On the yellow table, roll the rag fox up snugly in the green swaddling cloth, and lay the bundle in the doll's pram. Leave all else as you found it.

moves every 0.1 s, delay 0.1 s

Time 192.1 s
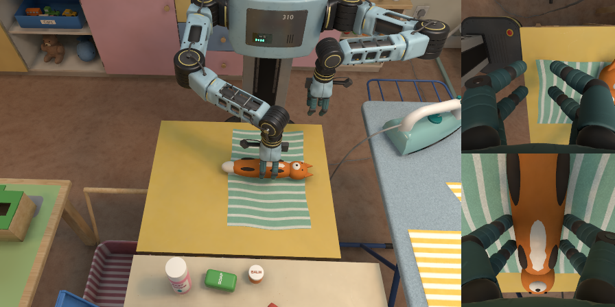C555 R530745410500600500506500600056t519464631i519536631m481536631r481464631e471684457 L571723453500600500494500400026t519521631i519479631m481479631r481521631e645668469

hold
Rt500506499i500491499m500491499r500509499 L494506499
R500507502t499500500i500499500m500501500r500499500 L488512497500499500500
R500506502t500498500i500502500m500502500r500498500 L483517495
R500504502t500496500i500505500m500505500r500497500 L481518495500498500500
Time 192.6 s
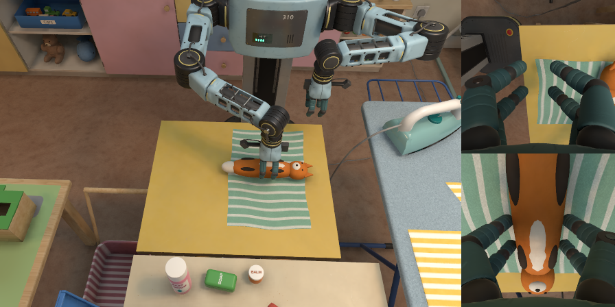C555 R530745410500600500506500600057t519463630i519536631m481536631r481463631e471684457 L569725453501600500494500400026t519521631i519479631m481479631r481521631e644668468

R500495501t500493500i500508500m500507500r500494500 L481518496
R499484502t500502500i500497500m500498500r500503500 L481518496500498500500
R497474506t500509500i500488500m500488500r500511500 L481518497
R495472512t500515499i500480498m500480498r500519498 L481518497499498501500
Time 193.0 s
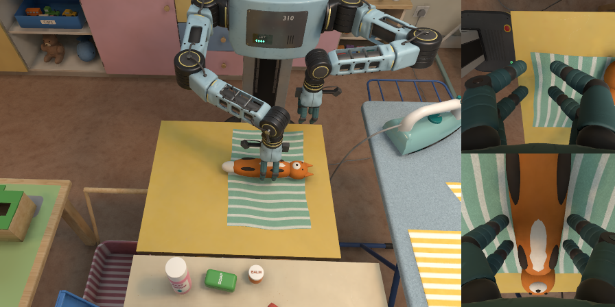C555 R531745410500600500506500600068t519458631i519542631m481541631r481459631e470684457 L563731451501600500496500400026t519521631i519479631m481479631r481521631e638670463

R492476521t500504500i500496500m500497500r500504500 L481518497
R489482530t500511500i500491500m500491500r500510500 L481518496499498501500
R485490540t500509501i500497501m500497501r500503501e468495508 L483518496
R482496547t500506501e464496511 L484518497500499500500
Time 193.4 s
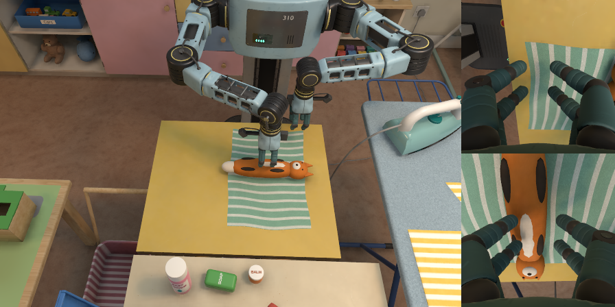C555 R529736416500600500506500600043t519470631i519529630m481529631r481471630e465680458 L557737449500600500498500400026t519521631i519479631m481479631r481521631e632673459

R480500551t500504500i500496500m500495500r500504500e463499513 L486517498500499500500
R480504552m500496499r500504499e466501513 L488517499
R481509550t500507498i500490498m500490498r500510498e469503514 L491516499
R483515547t500502500i500498500m500498500r500502500 L493515499499499500500
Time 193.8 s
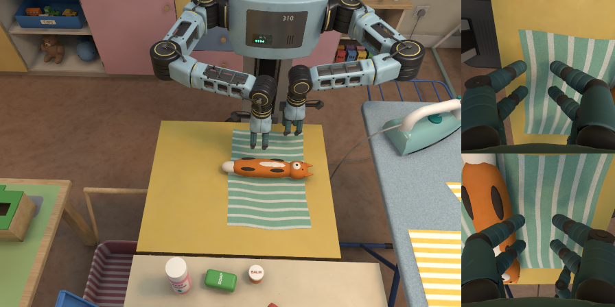C555 R523736431500600499506501600030t519478631i519524631m481523631r481476631e452679463 L552743448500600500499500400026t519521631i519479631m481479631r481521631e627676456

R485522541t500505499i500493499m500493499r500507499 L496514499
R488527535501501500500t500497501i500502501m500503501r500498501 L497513500
R491529525 L498512500
R494528517 L499511501
